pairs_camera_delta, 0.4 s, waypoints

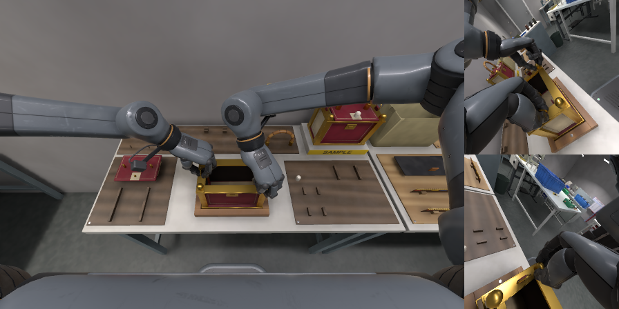R 90 82 522, 0 58 82, 53 69 -49, 10, tips 16 34 123, 25 61 124, 6 60 124, -13 41 58. L -87 52 547, 0 57 82, -100 0 0, 0, tips 17 -37 123, 24 -52 124, 6 -53 124, -14 -43 56. Base. Head 0 55. Camera 1405, 0 -57 -82

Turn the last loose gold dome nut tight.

R: position x=+3 y=+0 z=+2 rotation rx=-0.1 ry=+29.2 rz=+42.1 grip=-10 thumb thumb_x=+3 thumb_y=+14 thumb_z=-4 index index_x=-1 index_y=-7 index_z=-2 middle middle_x=+0 middle_y=-7 middle_z=-3 ring ring_x=+0 ring_y=+1 ring_z=-2 | L: position x=-1 y=+2 z=+5 rotation rx=-0.2 ry=-0.3 rz=-0.2 thumb thumb_x=+8 thumb_y=-37 thumb_z=-20 index index_x=-2 index_y=+22 index_z=-12 middle middle_x=+0 middle_y=+18 middle_z=-10 ring ring_x=+0 ring_y=+0 ring_z=+0 | base forward=+0 left=+0 turn_left=+0.0 | head pan=+0.1 tilt=+0.0
